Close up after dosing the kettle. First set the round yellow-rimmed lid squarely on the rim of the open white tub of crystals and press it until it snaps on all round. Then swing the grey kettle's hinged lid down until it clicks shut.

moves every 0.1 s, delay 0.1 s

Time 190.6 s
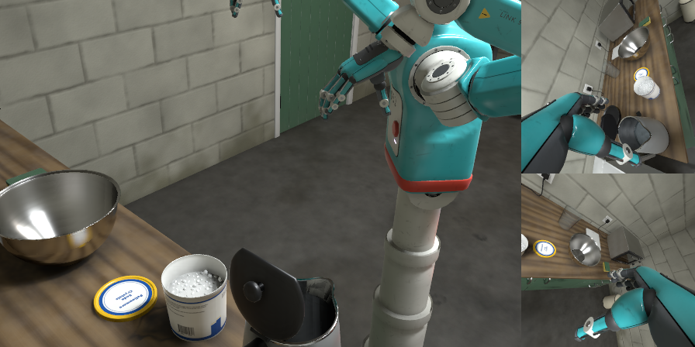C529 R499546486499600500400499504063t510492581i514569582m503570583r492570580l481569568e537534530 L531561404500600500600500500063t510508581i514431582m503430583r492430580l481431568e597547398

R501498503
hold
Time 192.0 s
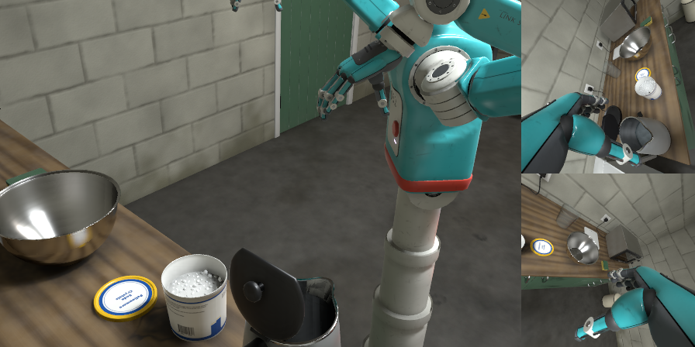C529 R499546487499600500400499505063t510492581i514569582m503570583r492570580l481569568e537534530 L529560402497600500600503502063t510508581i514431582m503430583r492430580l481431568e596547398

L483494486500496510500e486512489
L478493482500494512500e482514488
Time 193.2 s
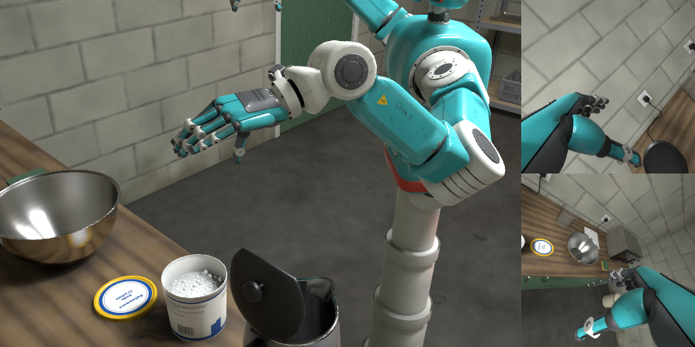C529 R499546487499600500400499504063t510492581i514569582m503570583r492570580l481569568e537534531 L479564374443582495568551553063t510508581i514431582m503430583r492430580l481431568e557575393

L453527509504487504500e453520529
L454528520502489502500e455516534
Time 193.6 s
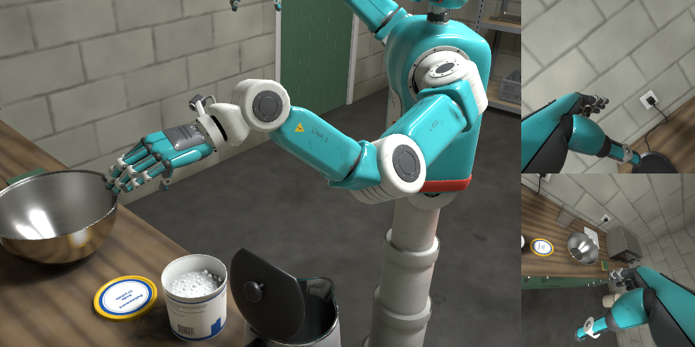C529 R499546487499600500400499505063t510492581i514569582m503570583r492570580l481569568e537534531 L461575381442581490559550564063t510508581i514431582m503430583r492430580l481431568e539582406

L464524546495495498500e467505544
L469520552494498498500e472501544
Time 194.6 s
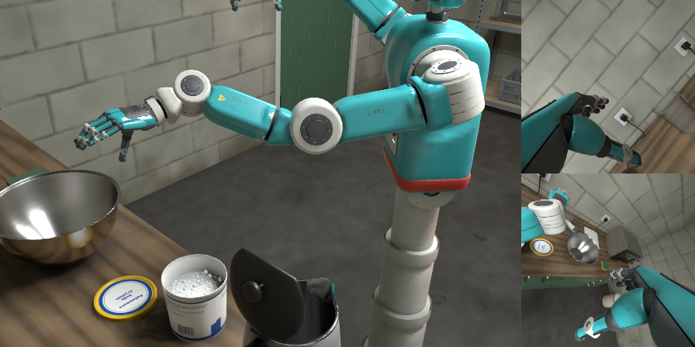C529 R499546487499600500400499505063t510492581i514569582m503570583r492570580l481569568e537534530 L439587434444578470564563544063t510508581i514431582m503430583r492430580l481431568e524582444

L502499516497503500500
L503499507
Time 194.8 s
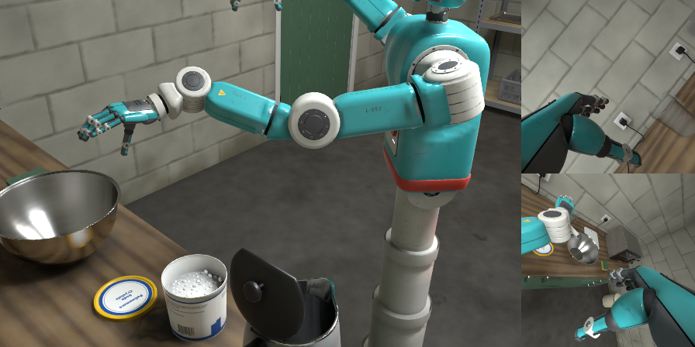C529 R499546487499600500400499505063t510492581i514569582m503570583r492570580l481569568e537534530 L439587437444577470565563542063t510508581i514431582m503430583r492430580l481431568e524582446

hold
hold
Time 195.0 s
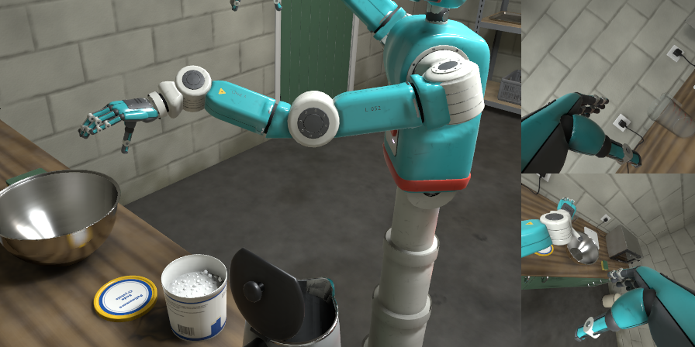C529 R499546487499600500400499505063t510492581i514569582m503570583r492570580l481569568e537534530 L439587437444577470565563542063t510508581i514431582m503430583r492430580l481431568e524582447

L505499500
hold
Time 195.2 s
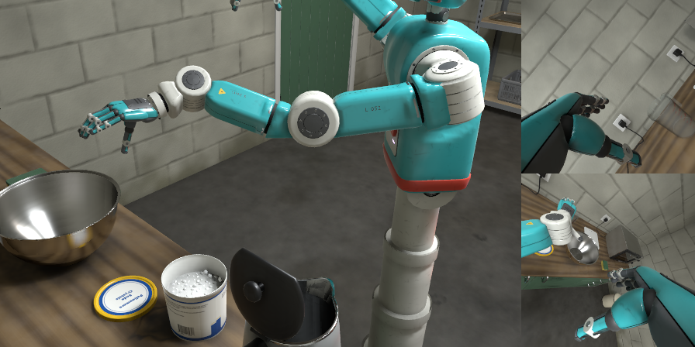C529 R499546487499600500400499504063t510492581i514569582m503570583r492570580l481569568e537534530 L439587437444577470565563542063t510508581i514431582m503430583r492430580l481431568e524582447

hold
R502503501 L504502499
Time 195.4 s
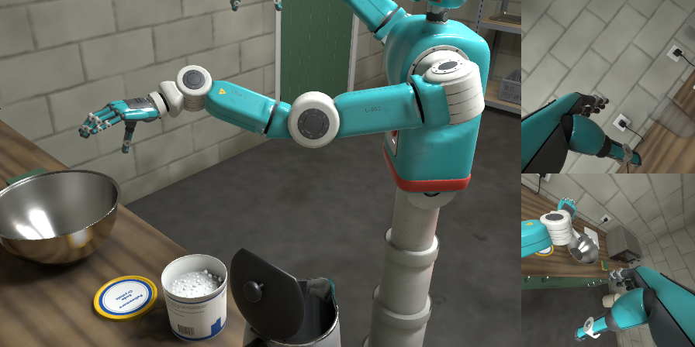C529 R499546487499600500400499504063t510492581i514569582m503570583r492570580l481569568e537534530 L439587437444577470565563542063t510508581i514431582m503430583r492430580l481431568e524582447

R502507500e497510499 L504507499e499505500
R501512500e497517498 L504512500e499511501
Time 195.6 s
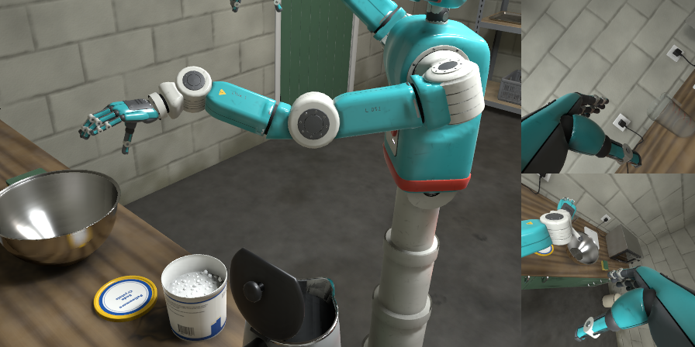C529 R499547487499600500400499505063t510492581i514569582m503570583r492570580l481569568e537535531 L439588437444577470565563542063t510508581i514431582m503430583r492430580l481431568e524583447

R501517500e497521498 L504516500e498517501
R502521500e496523499 L503520500e499519501
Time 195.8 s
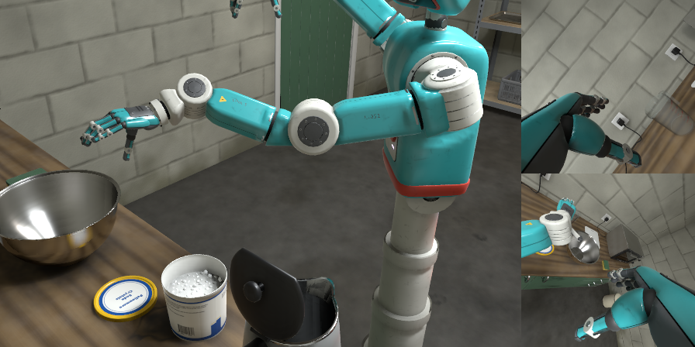C529 R499551487499600500400499504063t510492581i514569582m503570583r492570580l481569568e536539530 L439592437444577470565563542063t510508581i514431582m503430583r492430580l481431568e524587447

R502525500e495526501 L504525500e499522501
R502525501e496525501 L504524500e499522500
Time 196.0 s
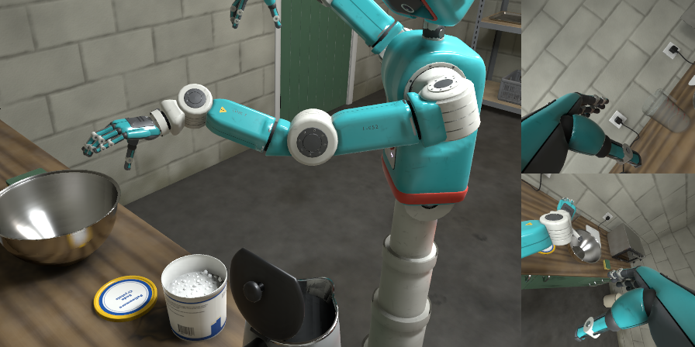C529 R499558487499600500400499504063t510492581i514569582m503570583r492570580l481569568e535545531 L439599437444577470565563542063t510508581i514431582m503430583r492430580l481431568e524593447

R502523501e497524500 L504522500e499521500
R502521500e497523499 L504520499e498520500
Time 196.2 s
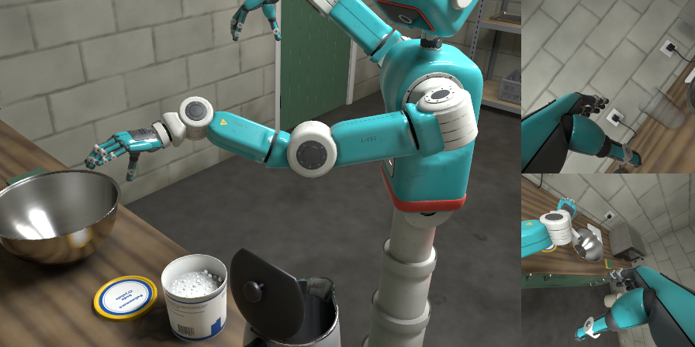C529 R499563487499600500400499505063t510492581i514569582m503570583r492570580l481569568e535550531 L439603437444577470565563542063t510508581i514431582m503430583r492430580l481431568e523598447

R502520500e497523499 L504520500e499520501
R501521500e497523499 L504521500e499520501
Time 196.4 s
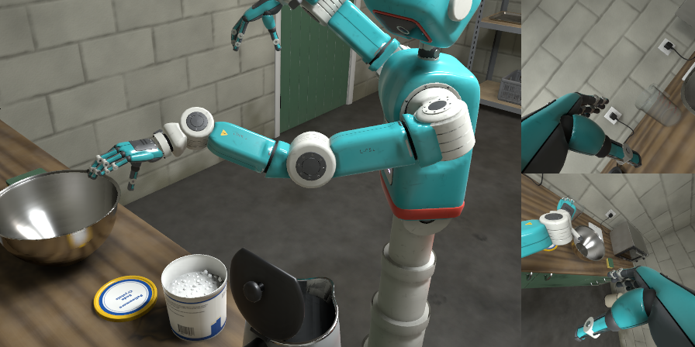C529 R499566487499600500400499504063t510492581i514569582m503570583r492570580l481569568e535554531 L439607437444577470565563542063t510508581i514431582m503430583r492430580l481431568e523603447

R501520500e497522499 L503519500e498520501
R502521500e497523499 L503519500e498520500
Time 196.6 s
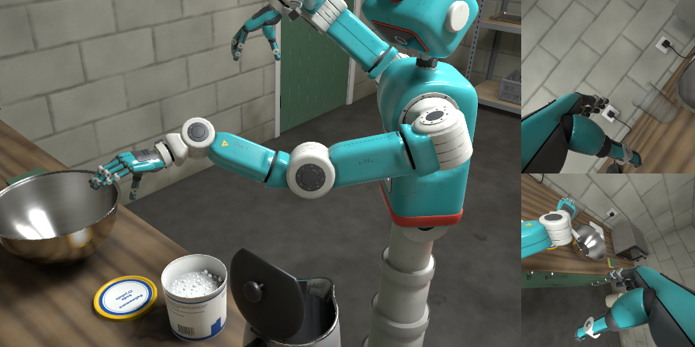C529 R499571487499600500400499505063t510492581i514569582m503570583r492570580l481569568e534559531 L439611437444577470565563542063t510508581i514431582m503430583r492430580l481431568e523608447

R502520500e497523499 L504519500e498521500
R502521501e496523499 L504521499e498521500
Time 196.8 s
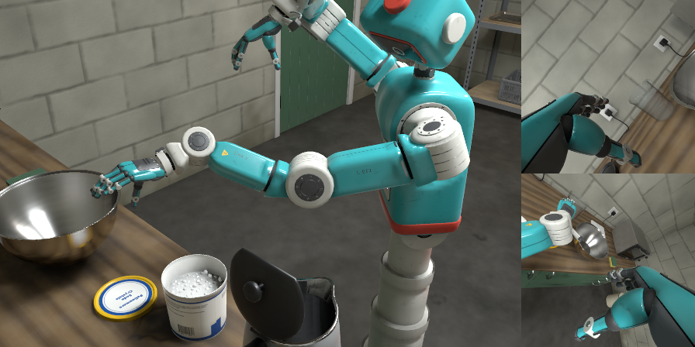C529 R499575487499600500400499505063t510492581i514569582m503570583r492570580l481569568e534563531 L439616437444577470565563542063t510508581i514431582m503430583r492430580l481431568e523613447

R502520500e497522499 L503520500e498520501
R502519500e497522499 L503519500e498520501
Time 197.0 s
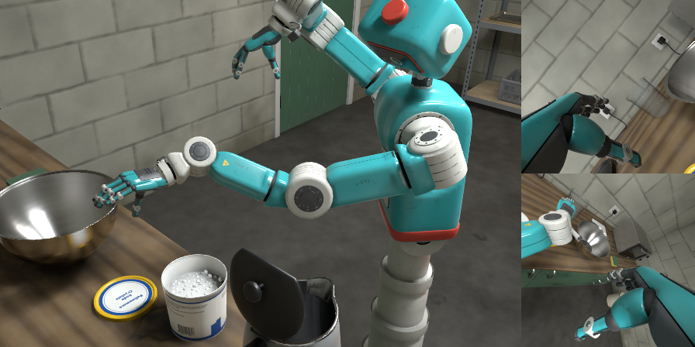C529 R499580487499600500400499505063t510492581i514569582m503570583r492570580l481569568e533568531 L439620437444577470565563542063t510508581i514431582m503430583r492430580l481431568e523618447

R501520500e497522499 L503519500e498520500
R501520500e497522499 L503519500e498520500
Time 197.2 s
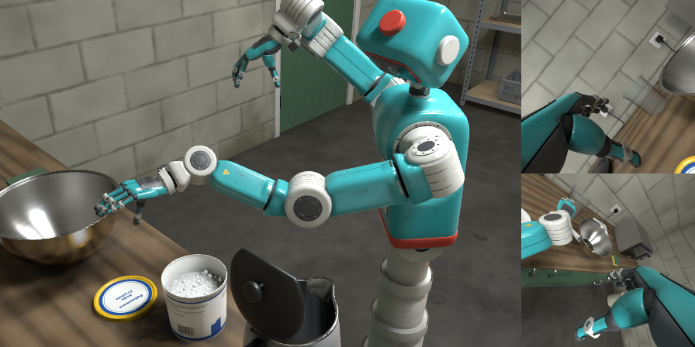C529 R499584487499600500400499505063t510492581i514569582m503570583r492570580l481569568e533572531 L439625437444577470565563542063t510508581i514431582m503430583r492430580l481431568e523623447

R502520500e497523499 L503519499e498521500
R502521500e496524499 L503521500e498522501
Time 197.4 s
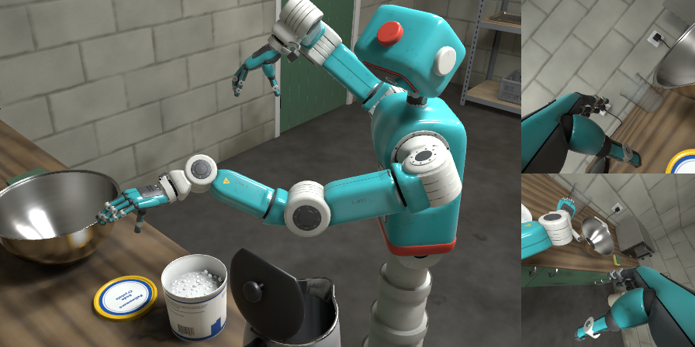C529 R499589487499600500400499504063t510492581i514569582m503570583r492570580l481569568e533577531 L439630437444577470565563542063t510508581i514431582m503430583r492430580l481431568e522628447

R502521500e496524499 L503521500e498522501
R502521501e496523500 L503520500e498522501
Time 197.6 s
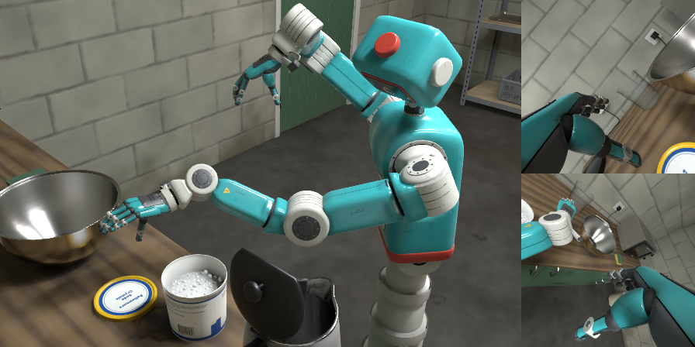C529 R499593487499600500400499504063t510492581i514569582m503570583r492570580l481569568e532582531 L439634437444577470565563542063t510508581i514431582m503430583r492430580l481431568e522634447

R502521501e496523500 L503520500e498522500
R502521500e496523499 L503520500e498522500
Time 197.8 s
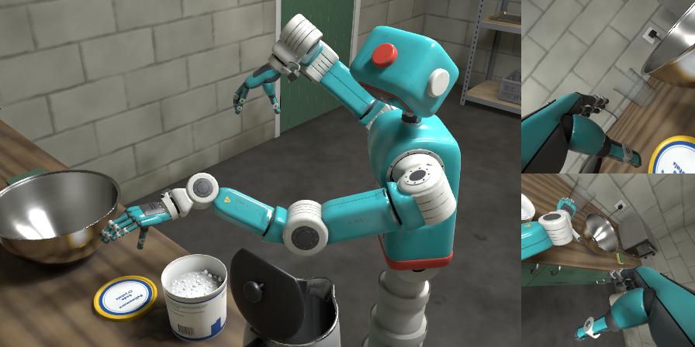C529 R499597487499600500400499505063t510492581i514569582m503570583r492570580l481569568e532586532 L439638437444577470565563542063t510508581i514431582m503430583r492430580l481431568e522639447

R502521500e496523499 L503520499e498522501
R502519500e497522499 L503518499e498521501
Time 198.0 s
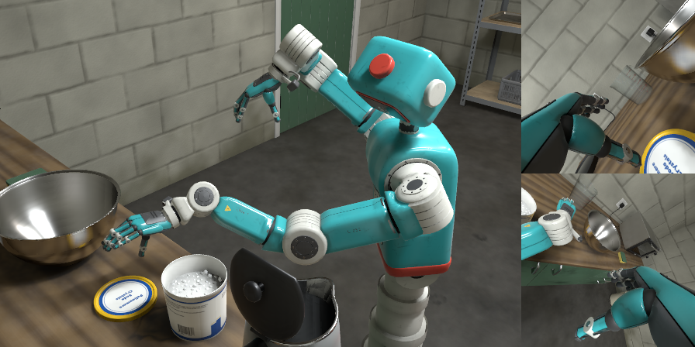C529 R499602487499600500400499505063t510492581i514569582m503570583r492570580l481569568e531591532 L439643437444577470565563542063t510508581i514431582m503430583r492430580l481431568e522644447

R502514500e498520497 L503514500e497519501
R502509500e498515497 L503508500e497513501
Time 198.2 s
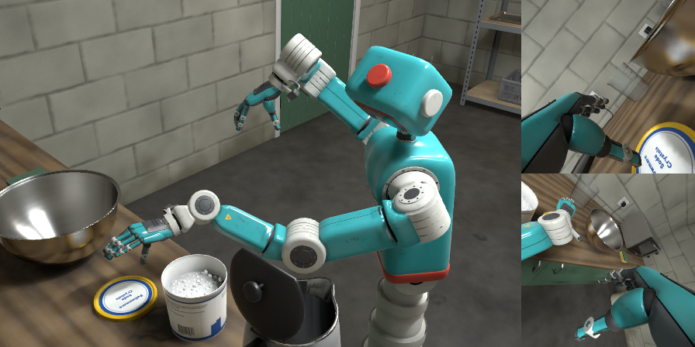C529 R499605487499600500400499505063t510492581i514569582m503570583r492570580l481569568e531595531 L439646437444577470565563542063t510508581i514431582m503430583r492430580l481431568e522649447

R502505500e498509498 L503503500e498505502
hold
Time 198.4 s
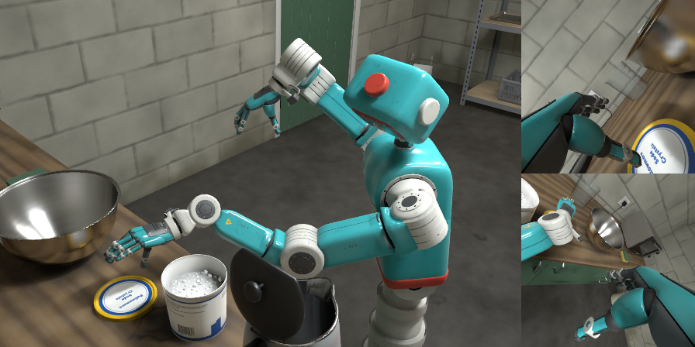C529 R499606487499600500400499504063t510492581i514569582m503570583r492570580l481569568e531597531 L439647437444577470565563542063t510508581i514431582m503430583r492430580l481431568e521651448

hold
hold
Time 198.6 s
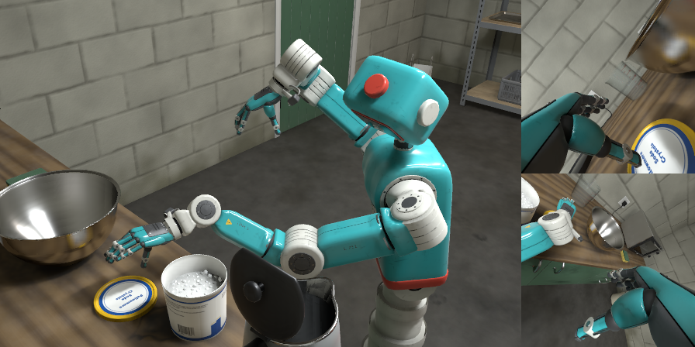C529 R499606487499600500400499504063t510492581i514569582m503570583r492570580l481569568e531597531 L439647437444577470565563542063t510508581i514431582m503430583r492430580l481431568e521651448

L502501500t500499500i500501500m500501500r500501500l500501500
L500506498498500500500t500488501i500512501m500512500r500512500l500509504
L498512495497501499500t500486501i500514501r500512500e498497492
